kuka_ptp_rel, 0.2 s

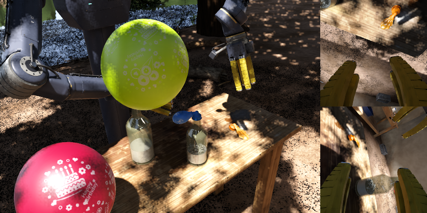R joints 58 28 -125 115 112 79 32, 474 11 161, 76 59 -27, 52 -30 80, 82. L joints 78 37 -97 98 -144 80 -111, 668 193 236, 36 -2 -93, -36 92 -16, 60. Camera 1089 -509 616, -69 52 -49, 64 77 -8

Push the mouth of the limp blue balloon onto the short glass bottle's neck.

END
